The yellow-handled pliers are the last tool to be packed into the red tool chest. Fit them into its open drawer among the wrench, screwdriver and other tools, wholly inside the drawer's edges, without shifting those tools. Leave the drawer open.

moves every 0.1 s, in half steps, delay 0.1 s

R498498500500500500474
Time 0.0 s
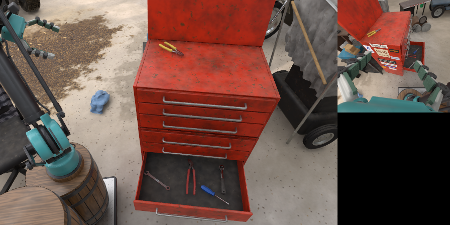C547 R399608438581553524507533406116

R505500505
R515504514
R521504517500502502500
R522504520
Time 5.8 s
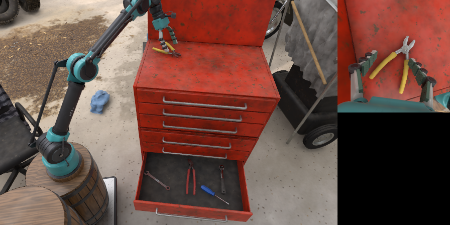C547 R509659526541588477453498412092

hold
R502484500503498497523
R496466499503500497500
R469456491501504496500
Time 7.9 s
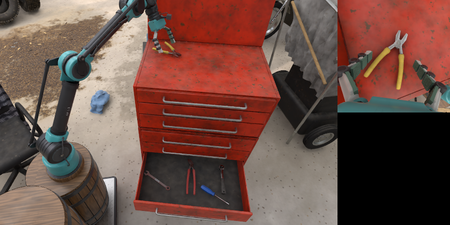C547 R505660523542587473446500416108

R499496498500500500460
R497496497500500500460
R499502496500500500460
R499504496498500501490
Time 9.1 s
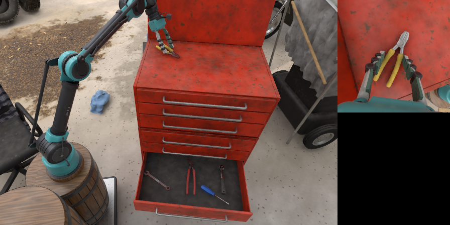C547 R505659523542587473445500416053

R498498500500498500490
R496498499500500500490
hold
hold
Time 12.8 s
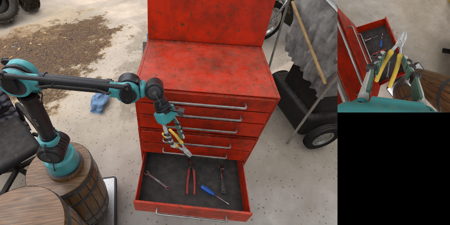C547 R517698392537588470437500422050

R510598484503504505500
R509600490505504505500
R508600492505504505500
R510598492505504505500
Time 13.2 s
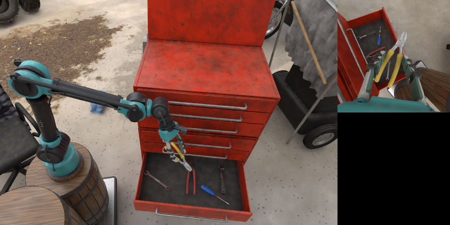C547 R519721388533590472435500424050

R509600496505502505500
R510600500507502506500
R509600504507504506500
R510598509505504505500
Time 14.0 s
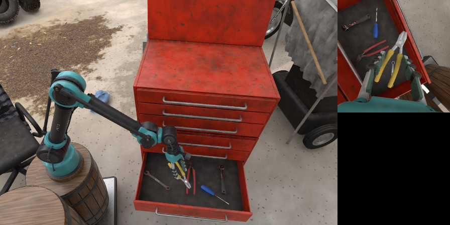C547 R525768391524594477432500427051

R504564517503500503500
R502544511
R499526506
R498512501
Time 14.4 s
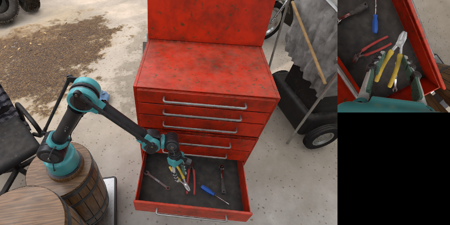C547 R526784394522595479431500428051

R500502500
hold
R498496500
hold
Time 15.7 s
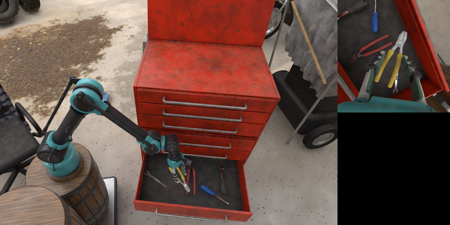C547 R526788394522595479431500428051

R495562488
R498576493
R499582496
R499576498
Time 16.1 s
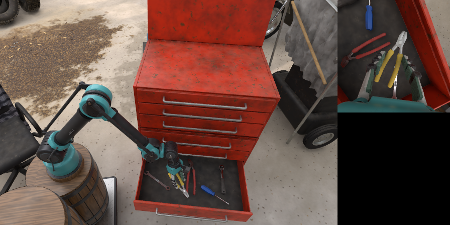C547 R525803391523595479431500428051

R498562500
R498546500
R498536500
R498530500
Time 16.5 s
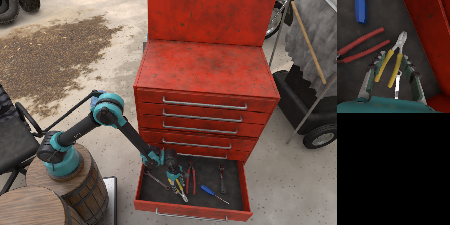C547 R525816391523595479431500428051

R500526500
R500518500
R498508500
R498502500
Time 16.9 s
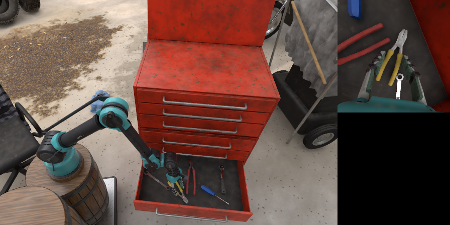C547 R525822391522595478431500428050

hold
hold
R498504500500500500516
hold
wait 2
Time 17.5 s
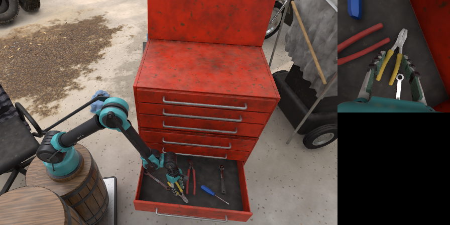C547 R525822391523595479431500428050

hold
hold
hold
hold
R500486500
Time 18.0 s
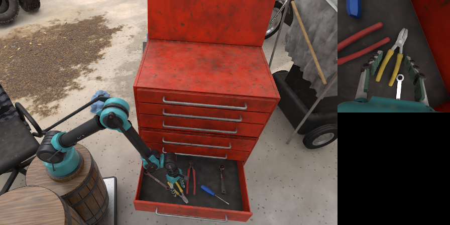C547 R525823391523595479431500428066

R500470500
R498448500
R498424500
R498408500
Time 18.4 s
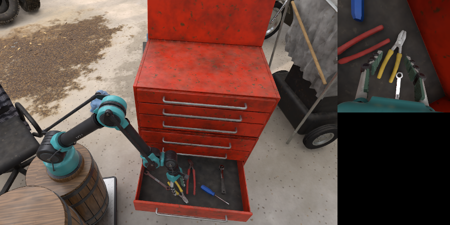C547 R525815391522595479431500428066

R496398499
R494394499
R494392501
R492398500
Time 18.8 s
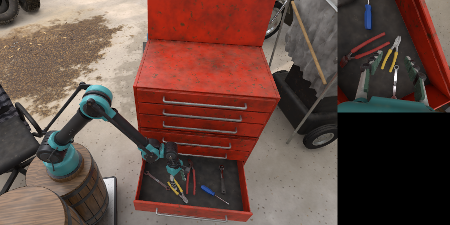C547 R525793391522595479431500428066

R487408501
R485428501
R487450501
R492470500
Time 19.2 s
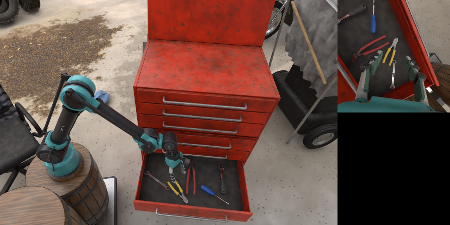C547 R522776392522595479431500428066

R496486499
hold
hold
hold
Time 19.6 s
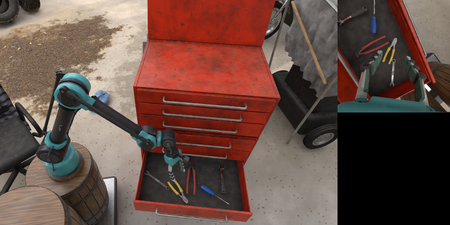C547 R522773392522595479431500428066

hold
hold
hold
hold
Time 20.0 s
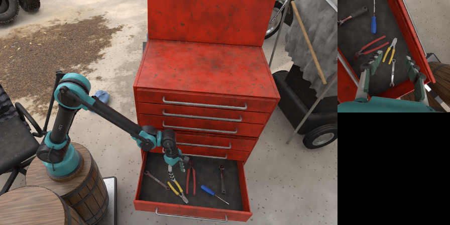C547 R522773392523595479431500428066

hold
hold
hold
hold
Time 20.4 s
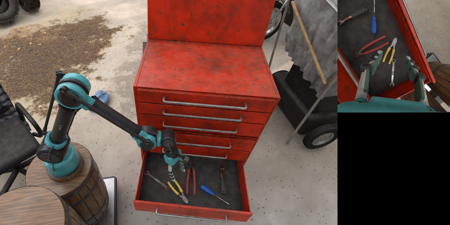C547 R522773392523595479431500428066

done
